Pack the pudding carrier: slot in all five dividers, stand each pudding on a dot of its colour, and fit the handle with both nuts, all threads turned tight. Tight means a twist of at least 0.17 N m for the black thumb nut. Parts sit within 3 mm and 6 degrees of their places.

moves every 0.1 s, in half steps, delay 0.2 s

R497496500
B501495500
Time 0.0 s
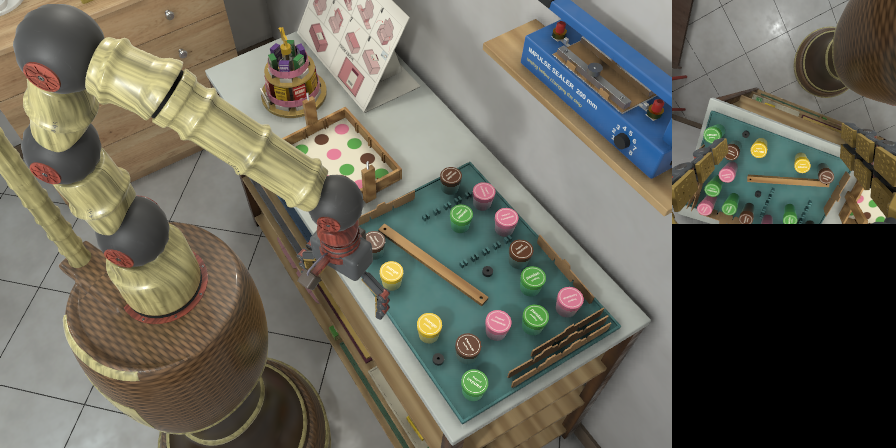C555 R487761399499600500419499558132e404631418

B505483500
B509467500
R509502495 B513455500
B514450500
B513453500
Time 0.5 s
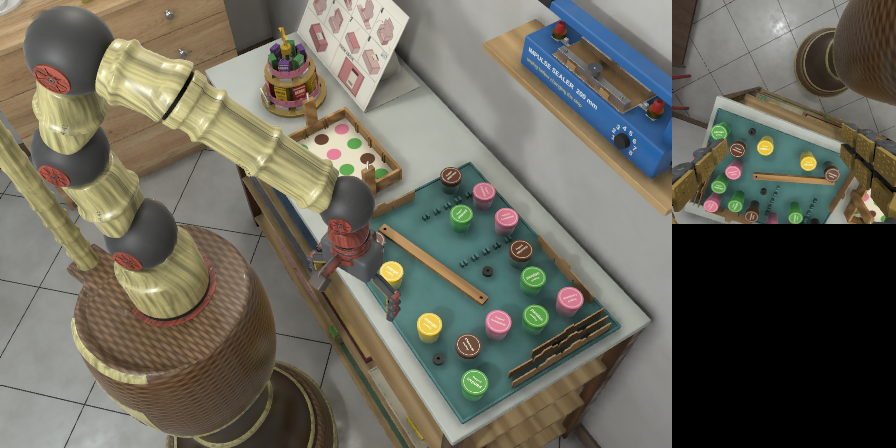C555 R494761397500600500419500558132e411631416

B510463500
B506478500
hold
hold
hold
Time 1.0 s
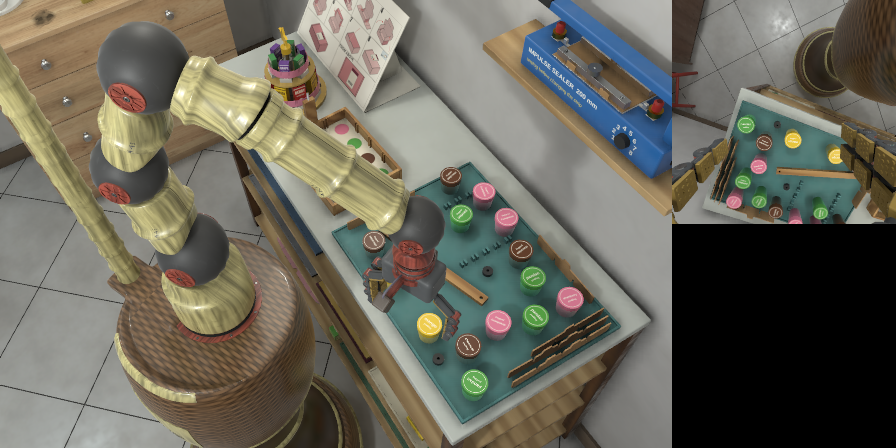C555 R515762389499600500419499558132e430631409

hold
hold
hold
hold
hold
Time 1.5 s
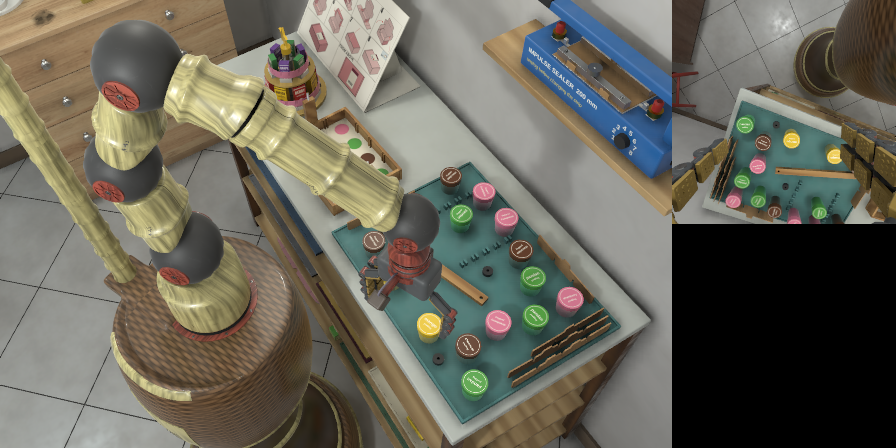C555 R514762390499600500419499558132e431631408

hold
hold
R514510500500502500460
R532522502500506500460
R551536504500508500460
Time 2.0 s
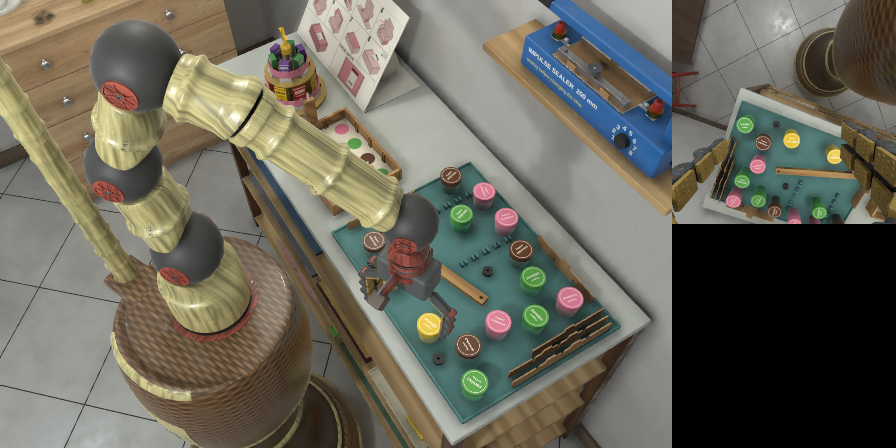C555 R513761390499600500419499558132e431631409

R562542504500510500500
R572550506501510499460
R579554508500512497460
R582558508500512497460
R583558509500514497460
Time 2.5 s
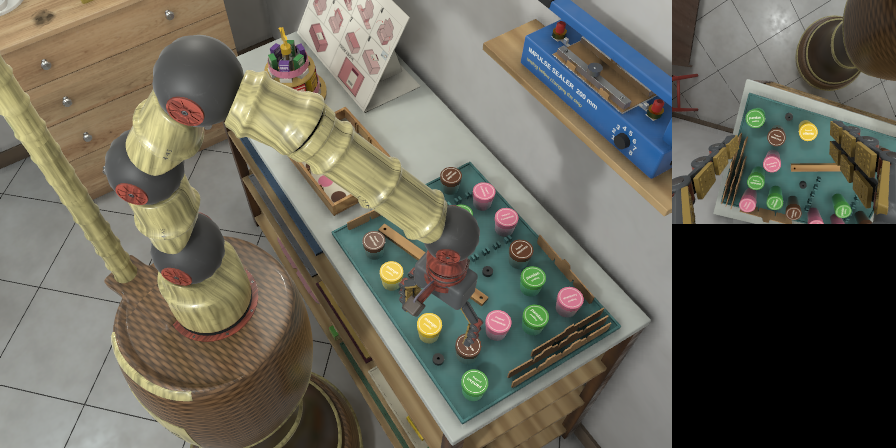C555 R530773391498600500424498565108e449636406

R582558508500514497460
R583558509500512497460
R582558508500512497460
R582558508500514497460
R585558508499514496460
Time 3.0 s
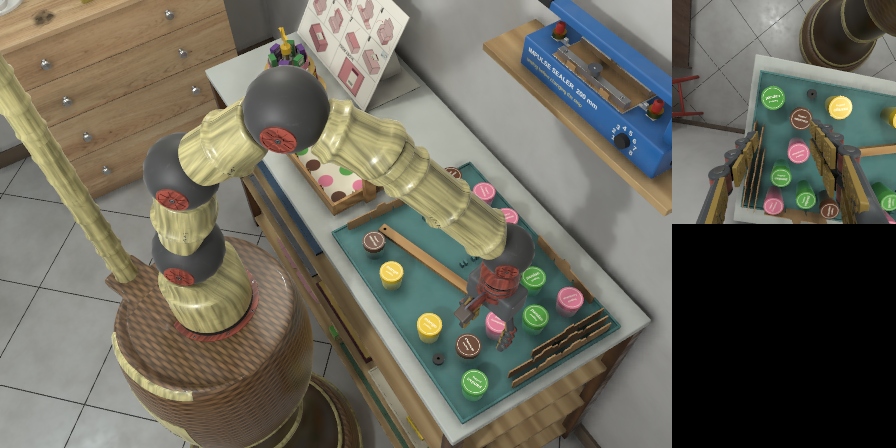C555 R552789394498600500432499573061e474648404

R585556508499514496460
R582556508502512496500
R579556508502512496500
R572552506500512497500
R561548506500510497500
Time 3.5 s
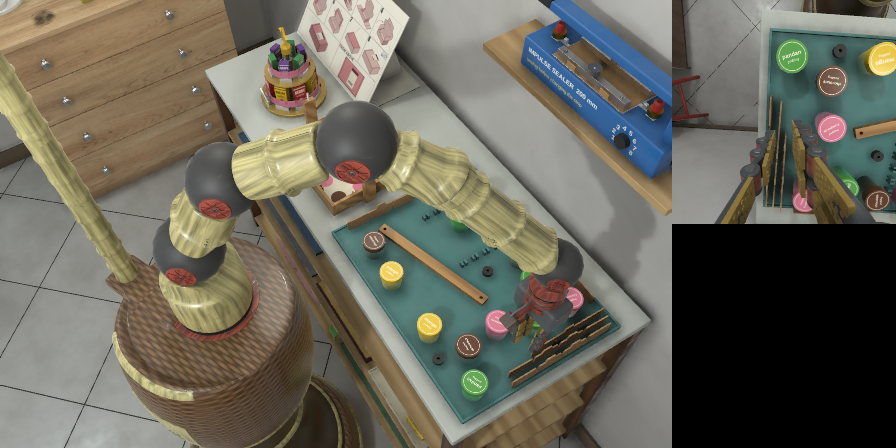C555 R574805396499600500441499581016e495664404

R545546504500508497500
R530540502500508497500
R517532500500506497500
R508524500500504497500
R500512500
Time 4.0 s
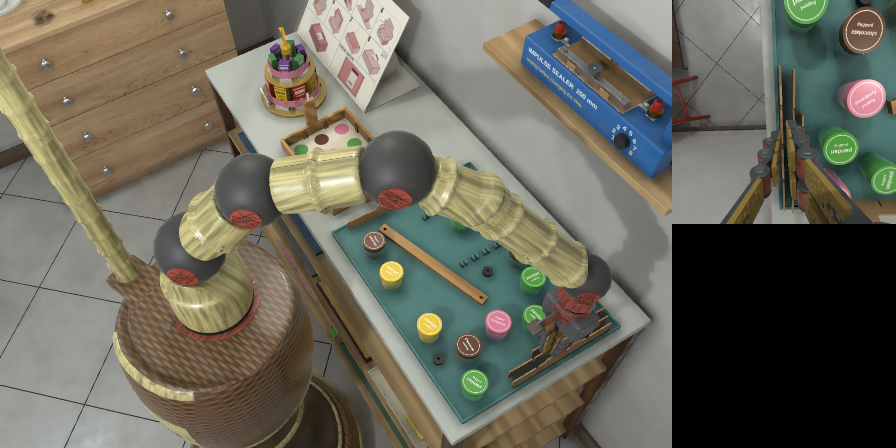C555 R588819398499600500449499586006e508680404

R497502500
hold
hold
hold
hold
R496492498
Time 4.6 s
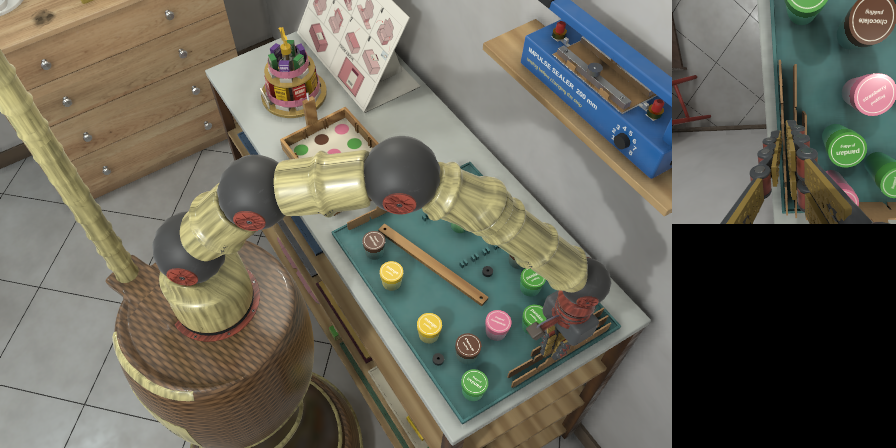C555 R588822398500600500449500586006e509682404

hold
R496492498
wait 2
R499504499
R497510497
R494512497
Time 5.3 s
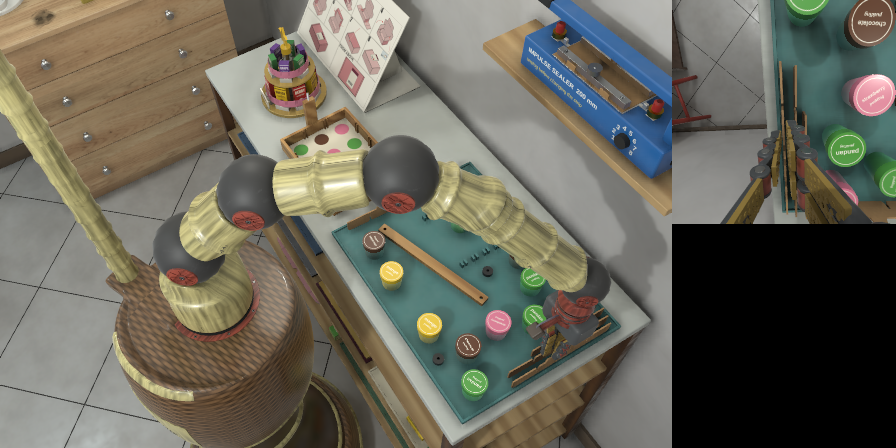C555 R588821398500600500449500586006e509682404

R496508498
hold
hold
hold
R497504500
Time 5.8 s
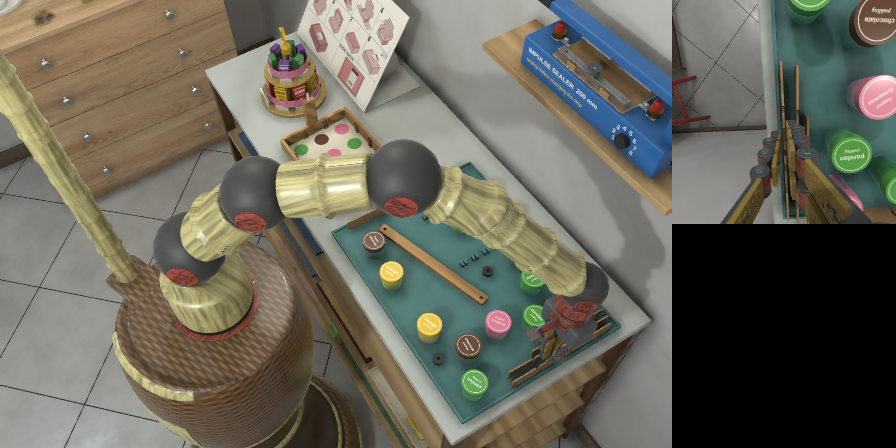C555 R588824397500600500449500586006e510684404

R497510500
R497514500
R497510500
R496504498
hold
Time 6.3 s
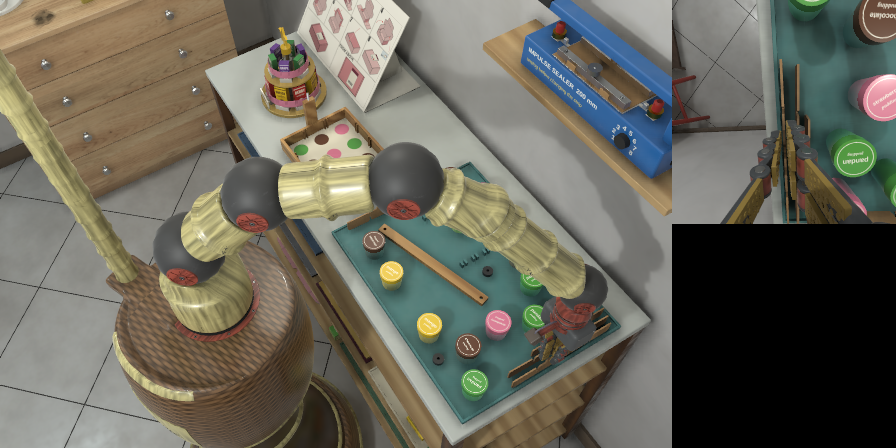C555 R588827397500600500449500586006e511685404

hold
R497496500500500500494
hold
hold
hold
hold
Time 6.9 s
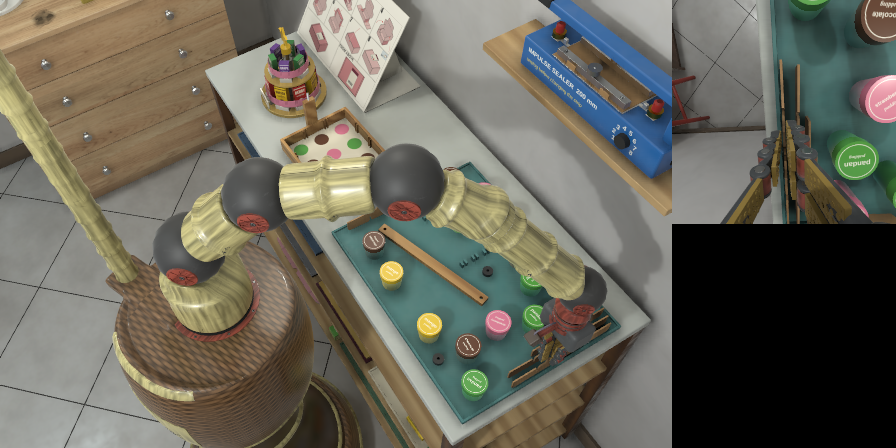C555 R588827397500600500449500586006e511686404

hold
hold
hold
hold
hold
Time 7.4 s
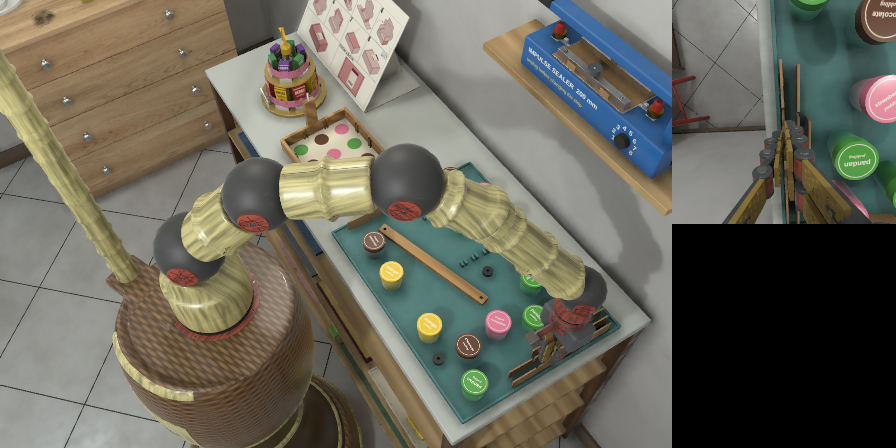C555 R588827397500600500449500586002e511686404

R497474500
R496450501499502499500
R491426505499508499500
R480416514500514500500
R464414529501520501500
R442424544501522501500
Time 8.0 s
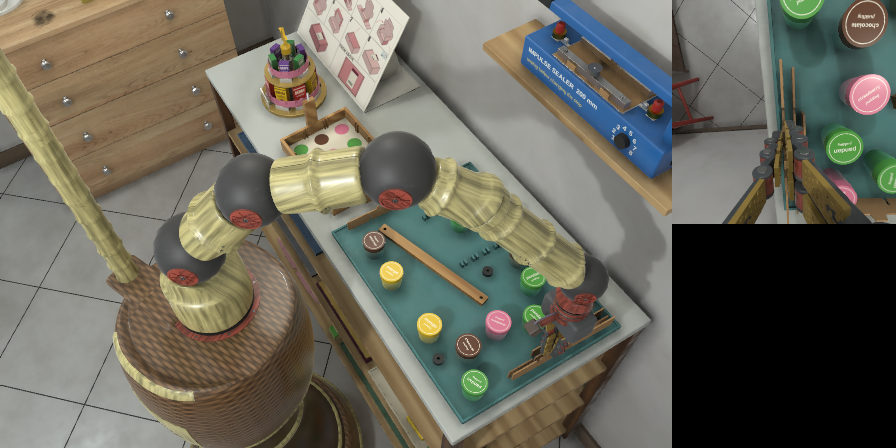C555 R587817398501600499453501588002e508680404

R425444557501522501500
R415462564501522501500
R409480567501524501500
R409490567501524501500
R409498567501522501500
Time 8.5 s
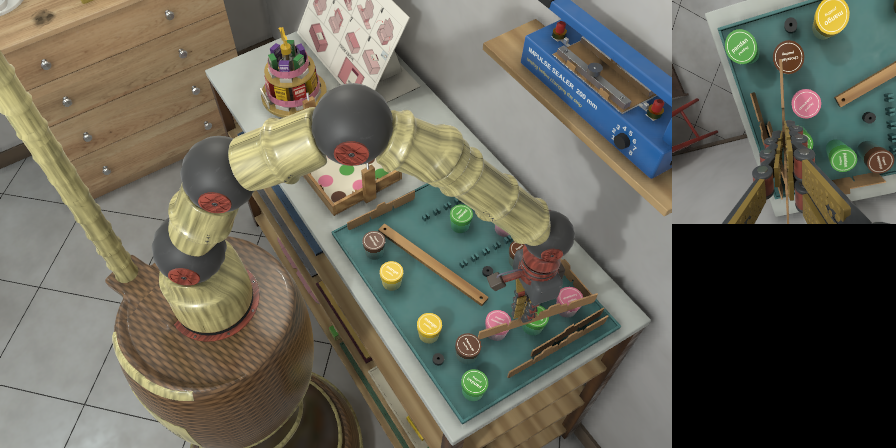C555 R570802411501600500471501596002e493663411

R406502567501522501500
R406502567501522501500
R406502567501522501500
R408500566501524501500
R408502566501524501500
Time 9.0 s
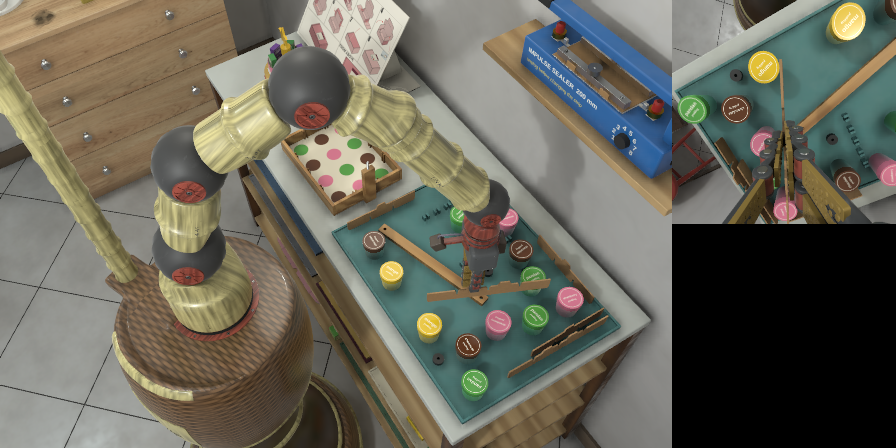C555 R546802429501600499491501600002e480653419

R409502567501522501500
R409502570501522501500
R410502571501522501500
R412500573501522501500
R413502574504522502500
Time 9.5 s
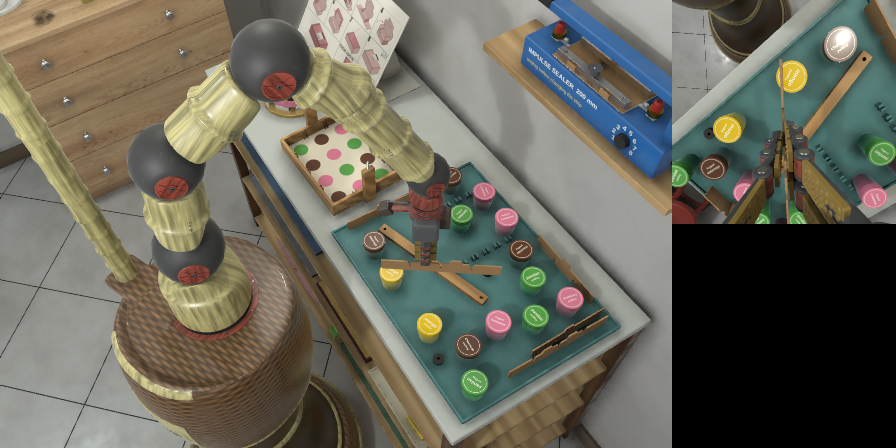C555 R523803446501600499513501599002e467648427

R416502577504524502500
R417502578503524500500
R420502581501522501500
R423502584503522503500
R426502587503522503500
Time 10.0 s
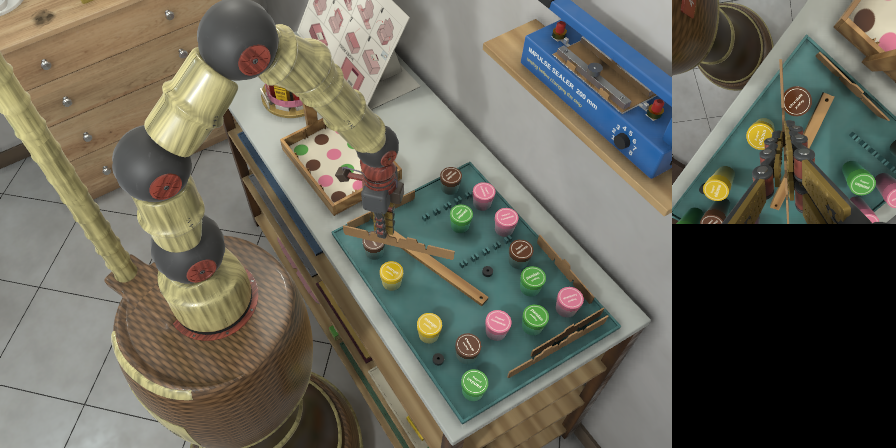C555 R501805465501600499533501594002e456645435

R430502589503522503500
R434502593503522503500
R438502595504524502500
R444500598503524500500
R448500599501522501500
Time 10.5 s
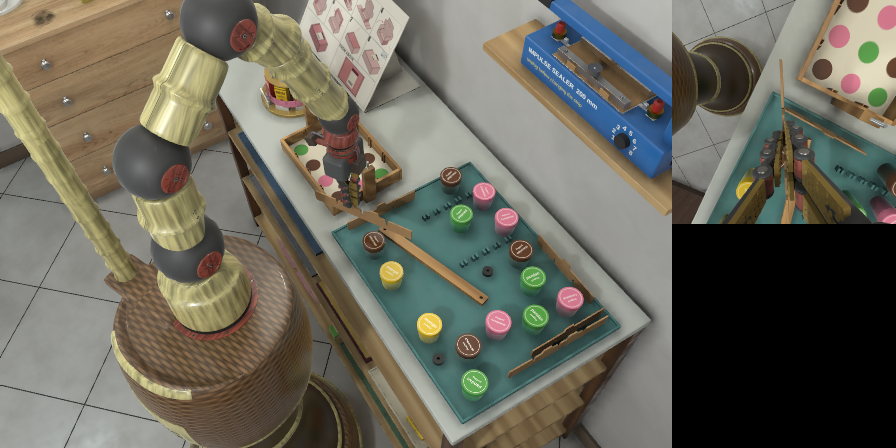C555 R482806488501600499551501586002e448646446

R453502605503522503500
R460502606503522503500
R466500607504524502500
R470500608503524500500
R475502607503522500500
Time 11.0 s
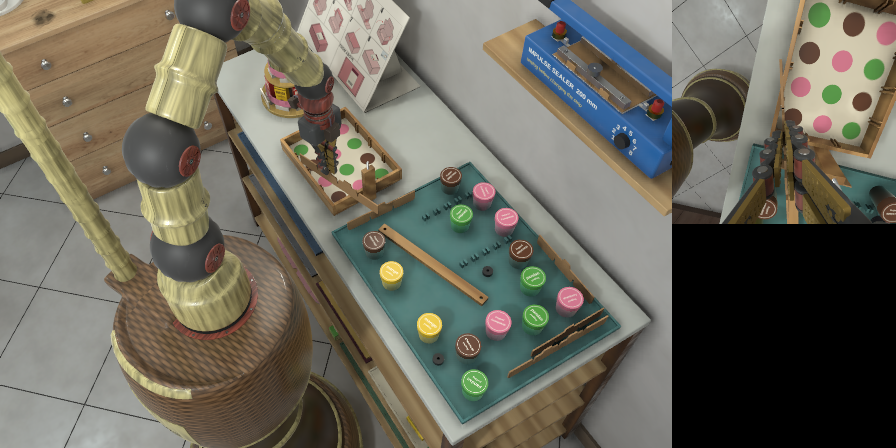C555 R468807518500600499570501572002e442652464

R483504601501520501500
R491508589503518503500
R494514572503516500500
R497518555503512500500
R498522535503510500500
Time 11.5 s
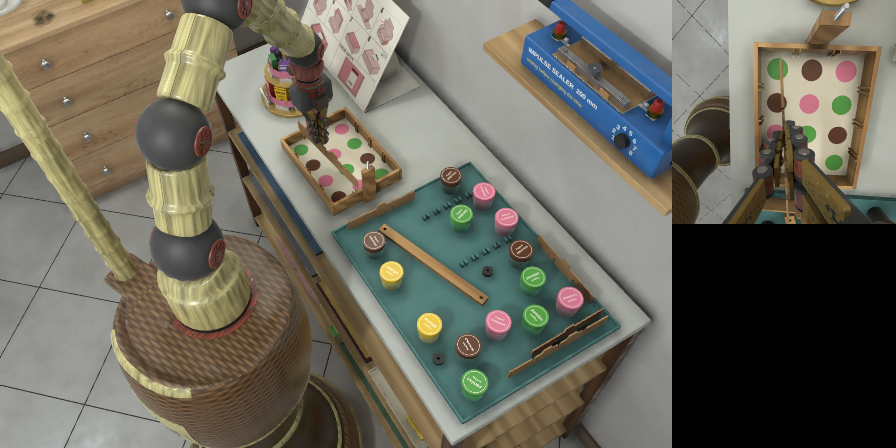C555 R463810542500600499581501558002e441660478

R500520517
R501512504503504500500
hold
hold
hold
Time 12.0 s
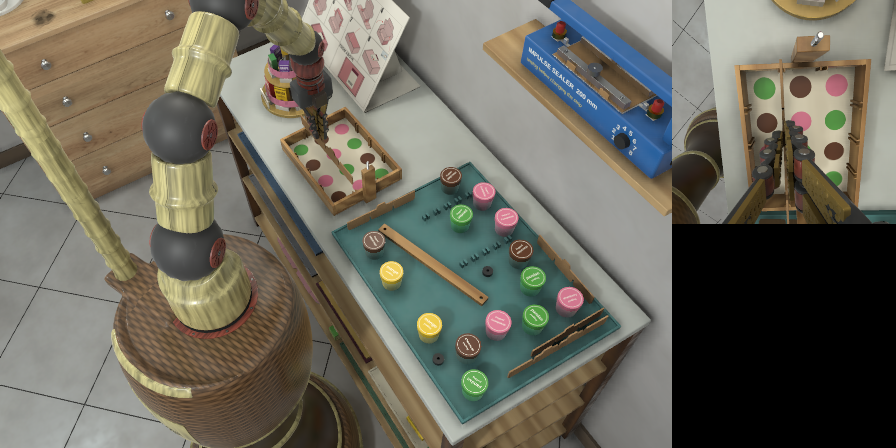C555 R463814548500600500584500554002e441664483

hold
hold
hold
R502498496
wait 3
R503508492
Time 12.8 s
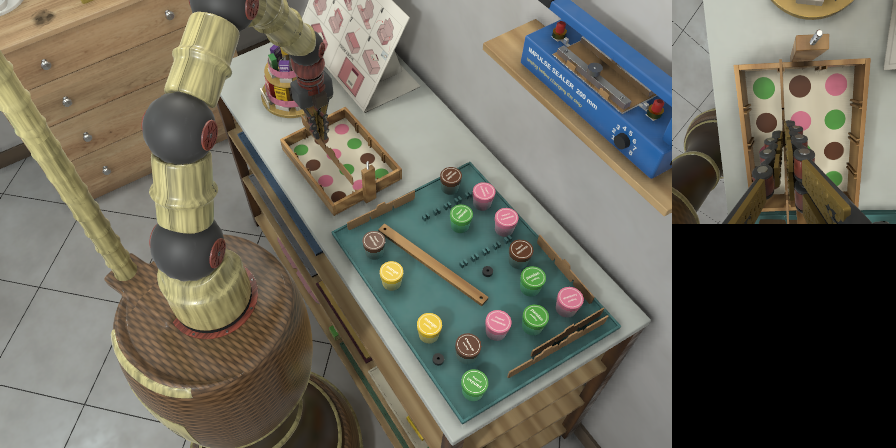C555 R463814548500600500584500554002e442664483

R506518486500498500500
R505528487
R503530494
R500530497
R500528497
R500526497
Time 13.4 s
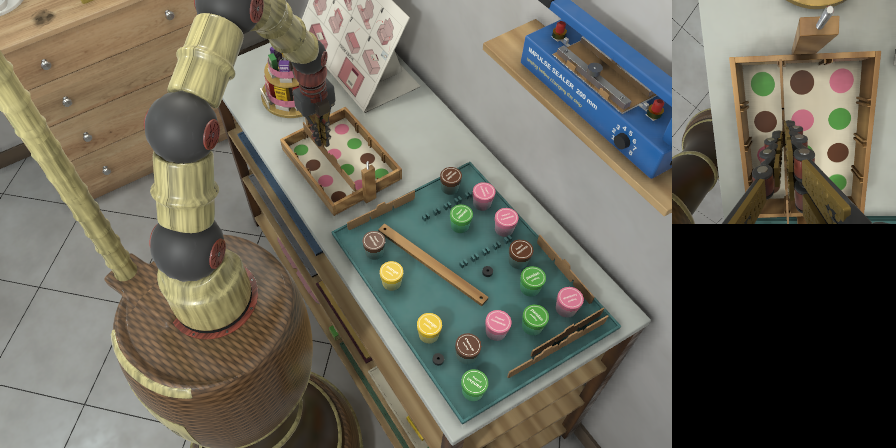C555 R464820546500600500584500554002e443668485

R500522497
R500510497
hold
hold
R500498497
